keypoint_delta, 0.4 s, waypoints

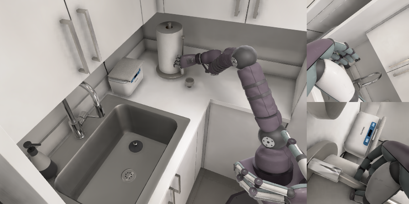R 71 870 1244, -50 35 79, -85 0 -53, 0, tips 16 37 121, 18 46 122, 7 38 65, -9 36 57, -23 36 52. L 199 461 297, -50 0 86, 85 -15 50, 114, tips 15 24 137, 21 -109 141, 4 -109 141, -13 -110 136, -28 -111 118. Camera 975, -6 70 72, 100 9 0

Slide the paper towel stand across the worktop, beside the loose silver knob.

R498500496504500502496500498t501502499i500500499m500501498r500501497l500501498 L500500499
